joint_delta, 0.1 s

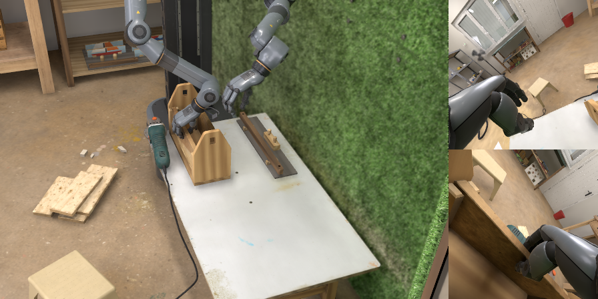R joints 34 15 -86 67 39 -96 153, 376 -110 420, -27 1 -96, 10 -99 -4, 10, tips 17 31 123, 24 57 124, 6 58 124, -14 58 120. L joints 61 23 -44 54 89 -60 -51, 700 8 733, 4 -14 -99, -26 95 -15, 36, tips 17 -20 124, 26 -73 125, 6 -73 125, -15 -74 121. Torso joints 504. Base. Camera 2218 -427 1711, -78 20 -59, 24 97 1

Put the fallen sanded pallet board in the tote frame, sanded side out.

R499494499488500507497490t501509498i500494498m500497499r500499500 L502498500495501499497501t500500500i500501500m500500500r500500500 B500500500
